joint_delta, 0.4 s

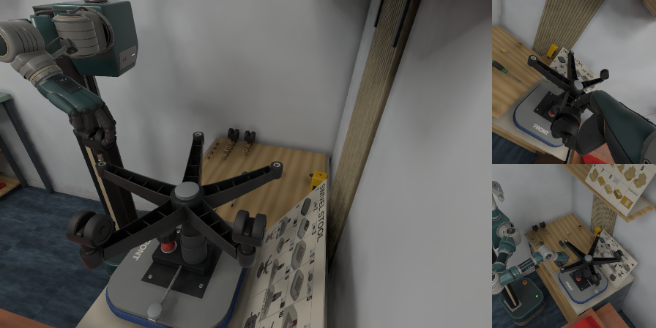R joints 87 143 -81 137 92 -57 7, 221 -445 1126, 0 0 -100, 98 -20 0, 39, tips 15 19 124, 25 73 125, 7 73 126, -10 43 56, -22 42 51. Torso joints 784. Base. Camera 592 -955 1429, -5 82 -57, 100 7 2

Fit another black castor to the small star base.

R500499487498493508499485t504541485i497478494m499479492r500500500l501500500 B500500500
